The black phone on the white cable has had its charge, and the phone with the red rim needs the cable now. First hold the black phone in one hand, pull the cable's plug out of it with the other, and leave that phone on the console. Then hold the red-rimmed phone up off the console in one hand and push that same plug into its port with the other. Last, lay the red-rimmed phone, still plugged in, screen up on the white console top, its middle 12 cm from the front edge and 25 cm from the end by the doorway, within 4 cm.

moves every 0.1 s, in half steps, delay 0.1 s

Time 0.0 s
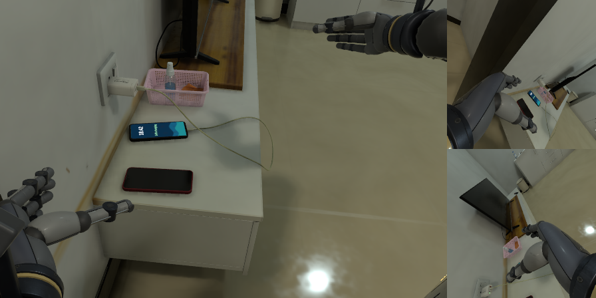C538 R550556423413528541547519586096t515488623i521606624m504606625r487607622l472604602e649563407 L457580325540525588592494460096t515512623i521394624m504394625r487393622l472396602e488641254

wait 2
R495506499496498500500
R485514497490496503500
R472522496482492506500
R463528492475488508500
R456536489467488510500
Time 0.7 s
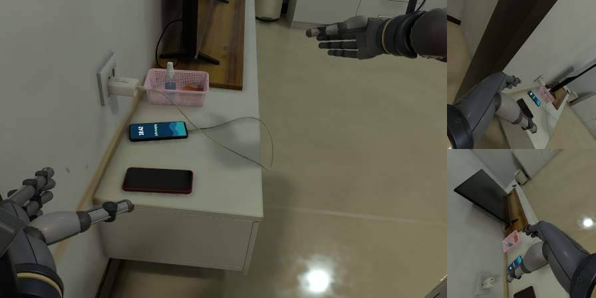C538 R544560421410529533541532585096t515488623i521606624m504606625r487607622l472604602e647564408 L457580325540525588592494460096t515512623i521394624m504394625r487393622l472396602e488641254

R449542484459486513500
R439548475449484516500
R435550468441486518500
R431550461431488522500
R427544455424488524500
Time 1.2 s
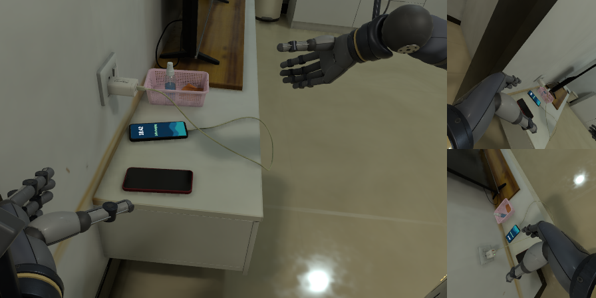C538 R527573412403524507523576561096t515488623i521606624m504606625r487607622l472604602e639569411 L457580325540525588592494460096t515512623i521394624m504394625r487393622l472396602e488641254

R427538450415492524500
R427528450405496528500
R426516453396502528500
R425502463390506530500
R425486479384510531500e460556498
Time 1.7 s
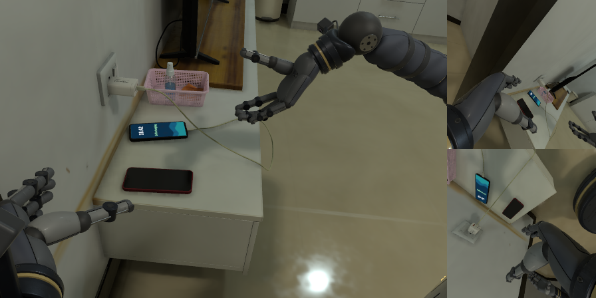C538 R506578399400497495498597474096t515488623i521606624m504606625r487607622l472604602e627582412 L457580325540525588592494460096t515512623i521394624m504394625r487393622l472396602e488641254

R429470502378516532500e459556494
R432452530373522533500e457558490
R436438565372526538500e453556488
R444430602372530542500e450554485
R460426637376534545500e444546484
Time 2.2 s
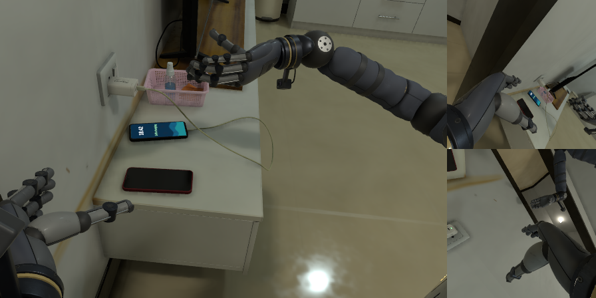C538 R487562417410482539461494408096t515488623i521606624m504606625r487607622l472604602e614597410 L457580325540525588592494460096t515512623i521394624m504394625r487393622l472396602e488641254

R476434660381540546500e441538481
R492450672387542545500e439526483
R502476670394542541500
R511502661398542536500
R512530639402538530500e436506482
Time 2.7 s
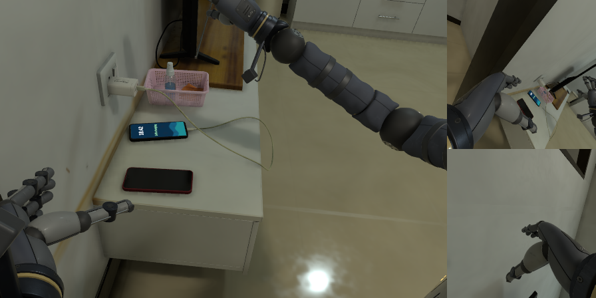C538 R487557463435516574457412481096t515488623i521606624m504606625r487607622l472604602e598602405 L457580325540525588592494460096t515512623i521394624m504394625r487393622l472396602e488641254

R511556614405534523500e438502481
R504578586406528518500e441498479
R496592556410522513500e444496479
R487598526416516507500e448494479
R480598502421512504500e454492481
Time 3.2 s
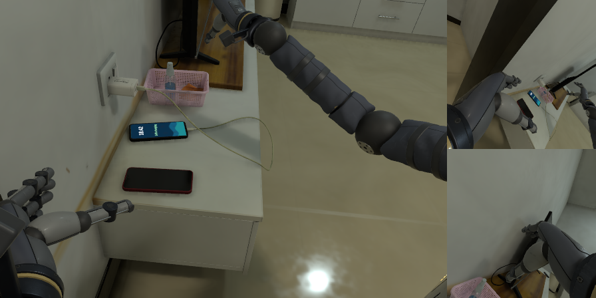C538 R486580479444562554470424557096t515488623i521606624m504606625r487607622l472604602e583602400 L457580325540525588592494460096t515512623i521394624m504394625r487393622l472396602e488641254

R478592483428506503500e459492482
R476586467434502499500
R476574459443500498500
R477560458452498498500
R481548460461498497500
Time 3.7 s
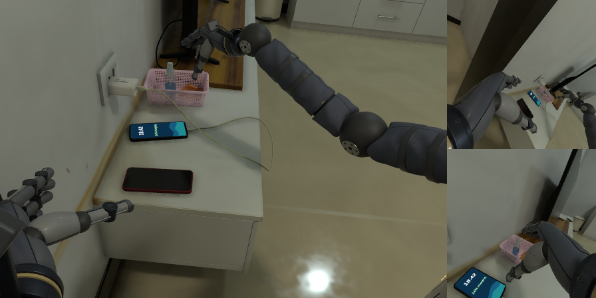C538 R480603468445583511472469591096t515488623i521606624m504606625r487607622l472604602e574600395 L457580325540525588592494460096t515512623i521394624m504394625r487393622l472396602e488641254

R486534464468498498500
R491524473478498499500
R494512485488498500500
R499506494
hold
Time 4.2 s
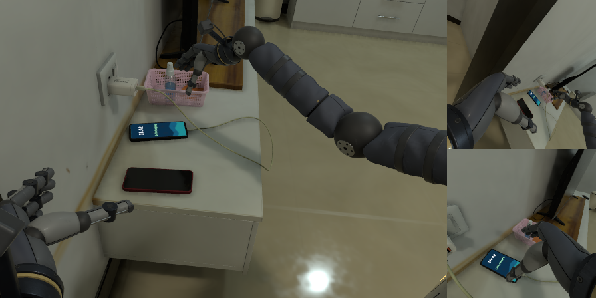C538 R477609461445584495470486594096t515488623i521606624m504606625r487607622l472604602e571599394 L457580325540525588592494460096t515512623i521394624m504394625r487393622l472396602e488641254

hold
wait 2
R500506500e497504499 L500506500e498508501
R500518500e497518499 L500520500e498520501
R500534500e498532501 L500536500e500534500
R500546500e500540500 L500546500e505544497
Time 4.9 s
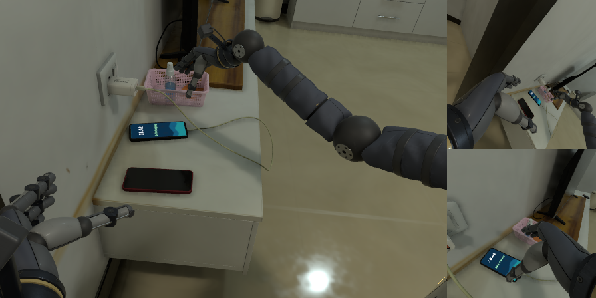C538 R477613462446584495470486594096t515488623i521606624m504606625r487607622l472604602e571603394 L457584325540525588592494460096t515512623i521394624m504394625r487393622l472396602e488645254

R500550500e499542498 L500548500e508546498
R500546500e499542498 L500546500e506544499
R500540500e500540500 L500540500e500540500
R500538500e498538501 L500536500e497538499
R500536500e498536501 L500536500e496538500
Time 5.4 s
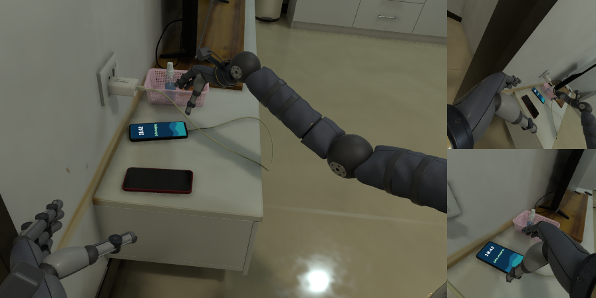C538 R477627462446584495470486594096t515488623i521606624m504606625r487607622l472604602e572615394 L457597325540525588592494460096t515512623i521394624m504394625r487393622l472396602e490657253

R500538500e498538501 L500540500e498540501
R500542500e500540500 L500542500e500542500
R500540500e500538500 L500538500e498540501
R500530500e498534501 L502528499e490534503
R502512499e498520501 L502514499e488520503
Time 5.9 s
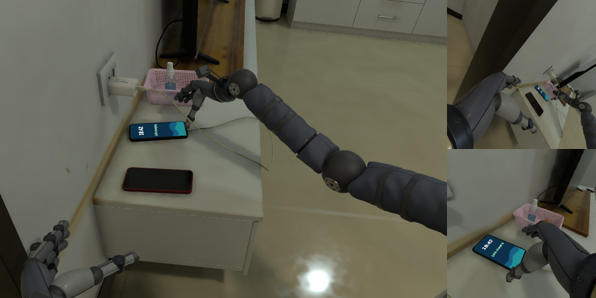C538 R477636462446584495470486594096t515488623i521606624m504606625r487607622l472604602e571626394 L457607325540525588592494460096t515512623i521394624m504394625r487393622l472396602e489667254

Le492506502
R500498500
R500502500499500498500
hold
Rt500501501i500499501m500498500r500498500l500499501 Lt500499501i500501501m500502500r500502500l500501501
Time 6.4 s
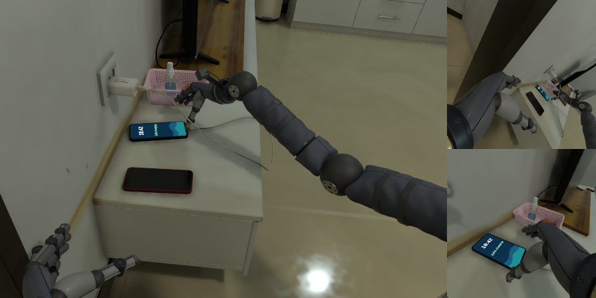C538 R477636462446584495470486594096t515488623i521606624m504606625r487607622l472604602e571626394 L458607325540525588592494460096t515512623i521394624m504394625r487393622l472396602e488668254

R498504501t500508502i500496501r500496500l500498501 L499500505498500497500t500496501i500505501m500505500r500505500l500503502
Rt500503501i500497501m500497500r500497500l500498501 L498498513496500493500t500494501i500506501m500506500r500506500l500504502
R494506501 L498496520491500489500t500492501i500507501m500505500r500505500
R491510501 L497496527486500485500i500505500m500505500r500505500l500503502
R489514502 L497496534484500481500t500495500i500504500m500505500r500505500l500505503
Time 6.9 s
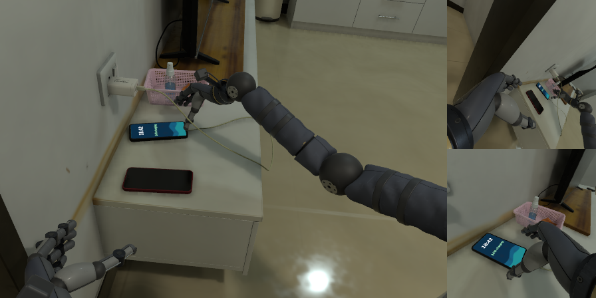C538 R476639462446584495470487594096t515491624i521602625m504603625r488603622l472602603e570626393 L457606330543528586590482461084t515502625i521404626m504402625r488402622l472401605e482664256

R488516503500498500500 L498494536485502479500t500496500i500504500m500506500r500506500l500505503
R485514502 L497494534485500479500t500496500i500504500m500505500r500505500l500508503
R485516502 L497494534483500480500t500495500i500504500m500505500r500505500l500504502
R487516501 L497494534483500480500t500495500i500504500m500505500r500505500l500504501e464462518
R486516499 L497494534486502480500t500496500i500504500m500505500r500505500l500504501e464458505
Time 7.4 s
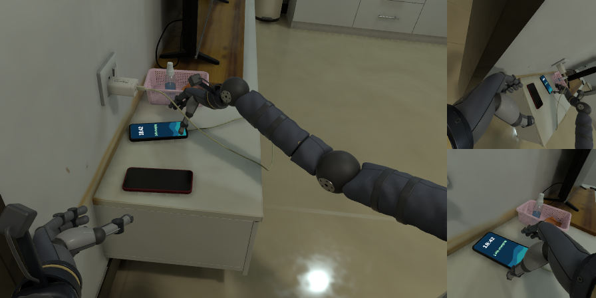C538 R472643462446584494469487594096t515491624i521602625m504603625r488603622l472602603e567623392 L456605339548530582585460465071t515496624i521410626m504410625r488410622l472409608e472655262

R487514498 L497494534486502480500t500496500i500504500m500505500r500504500l500503501e462456499
R490512499 L497494534486500480500t500492500i500504500m500502500e464454498
R493510500 L498496529488500484500t499500500i500501500m500501500e471460498
R495504499 L498498520491500489500t500501500i500501500e479470500
R497502499 L499498510494500494500t500502500e489484502
